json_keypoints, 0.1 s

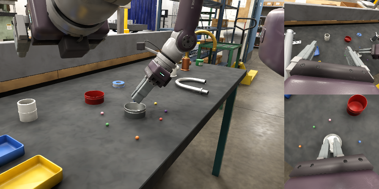R 466 -34 62, 44 38 -81, 65 -76 1, 15. L 448 258 248, 83 -33 -45, -38 -93 -1, 94. Camera 116 494 305, 50 -79 -35, -84 -55 5
{"right": {"points": [412.9, -79.3, 159.6, 454.6, -20.5, 62.1, 477.8, -47.2, 62.3]}, "left": {"points": [349.2, 297.6, 302.1, 426.8, 204.8, 247.1, 469.9, 310.3, 248.0]}}

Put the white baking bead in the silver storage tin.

{"right": {"points": [402.3, -88.3, 198.6, 445.1, -28.3, 102.2, 468.3, -55.1, 102.4]}, "left": {"points": [348.7, 297.5, 302.4, 426.4, 204.9, 247.4, 469.5, 310.4, 248.4]}}
